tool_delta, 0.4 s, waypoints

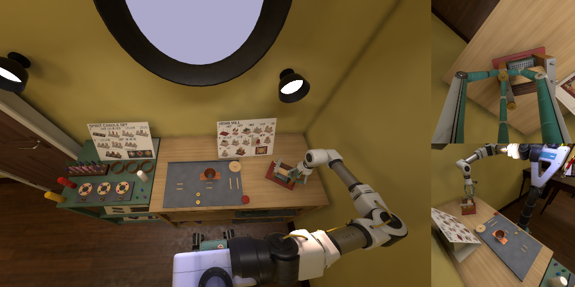R 499 1060 415, 1 100 0, -28 0 96, 20, tips 0 -16 198, 14 8 199, -14 9 199. Base. Camera 1190, -1 84 54, 100 1 0

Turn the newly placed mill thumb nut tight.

R500500499500500435503t500498500i501501500m499500500 B500500500
